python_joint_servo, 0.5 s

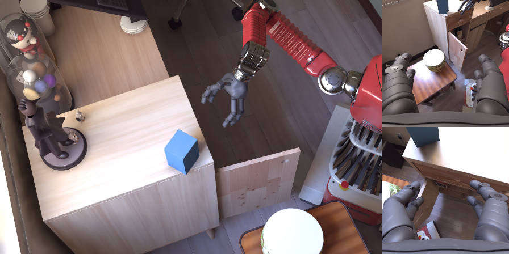R joints 82 116 -20 122 -83 87 -45, 429 -544 923, 55 -29 -78, -47 -88 0, 97, tips 18 -57 147, 18 56 147, -18 56 147, -18 -56 146. L joints 109 39 -19 121 -69 88 -81, 442 94 1031, 24 -85 -48, -97 -21 -12, 126, tips 18 74 147, 18 -74 147, -18 -74 147, -18 74 147. Torso joints 98. Camera 1232 -125 2511, -39 -26 -88, -43 90 -7
right.servo_j([1.428, 2.031, -0.354, 2.137, -1.449, 1.510, -0.784])
right.gripper.move(0.097)
right.move_thumb(0.018, -0.057, 0.147)
right.move_index(0.018, 0.056, 0.147)
right.move_middle(-0.018, 0.056, 0.147)
right.move_ring(-0.018, -0.056, 0.146)
left.servo_j([1.905, 0.683, -0.330, 2.115, -1.213, 1.542, -1.409])
left.gripper.move(0.126)
left.move_thumb(0.018, 0.074, 0.147)
left.move_index(0.018, -0.074, 0.147)
left.move_middle(-0.018, -0.074, 0.147)
left.move_ring(-0.018, 0.074, 0.147)
torso.move(0.098)

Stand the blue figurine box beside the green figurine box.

right.servo_j([0.974, 2.004, 0.169, 1.778, -1.328, 1.498, -1.105])
